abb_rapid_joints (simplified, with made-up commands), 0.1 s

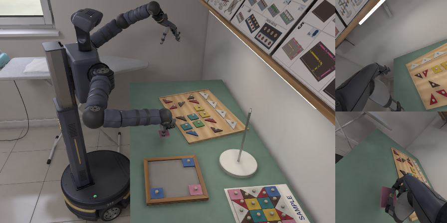R joints 89 118 -101 112 124 -61 -71, 291 -478 872, 3 4 -100, 63 78 5, 3, tips 18 34 106, 19 58 108, 7 44 63, -10 43 56, -22 41 51. L joints 119 -1 -75 68 76 -101 67, 538 -90 1218, 0 0 -100, -100 0 0, 96, tips 15 12 123, 21 -106 124, 4 -106 125, -13 -107 122, -28 -104 102. Torso joints 623. Base. Camera -251 -1422 1740, 42 72 -56, 87 -49 2
T_ROB_R: MoveAbsJ [88.8,118.3,-100.6,112.1,124.0,-60.8,-70.7], v10, fine, tool0;
T_ROB_R: g_MoveTo 2.6;
T_ROB_R: Set_thumb [17.6,33.6,106.2];
T_ROB_R: Set_index [18.8,57.8,107.7];
T_ROB_R: Set_middle [6.5,44.5,63.0];
T_ROB_R: Set_ring [-10.1,43.3,55.8];
T_ROB_R: Set_little [-21.7,41.4,51.0];
T_ROB_L: MoveAbsJ [118.6,-1.5,-74.5,67.8,76.1,-101.2,66.8], v10, fine, tool0;
T_ROB_L: g_MoveTo 96.0;
T_ROB_L: Set_thumb [15.1,12.0,123.1];
T_ROB_L: Set_index [21.1,-105.7,124.2];
T_ROB_L: Set_middle [4.0,-106.2,125.3];
T_ROB_L: Set_ring [-12.5,-106.9,121.6];
T_ROB_L: Set_little [-28.1,-104.4,102.2];
Set_torso [622.6];
Set_base [0.0,0.0,0.0];

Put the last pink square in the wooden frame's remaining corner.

T_ROB_R: MoveAbsJ [89.9,123.2,-101.0,106.8,126.3,-66.8,-78.3], v400, fine, tool0;
T_ROB_R: g_MoveTo 0.0;
T_ROB_R: Set_thumb [18.0,38.6,103.7];
T_ROB_R: Set_index [19.7,52.5,104.9];
T_ROB_R: Set_middle [6.5,43.7,63.5];
T_ROB_R: Set_ring [-10.4,42.8,56.0];
T_ROB_R: Set_little [-21.3,41.4,51.0];
T_ROB_L: MoveAbsJ [118.6,-1.4,-74.5,68.0,76.0,-101.2,66.9], v10, fine, tool0;
Set_torso [623.4];
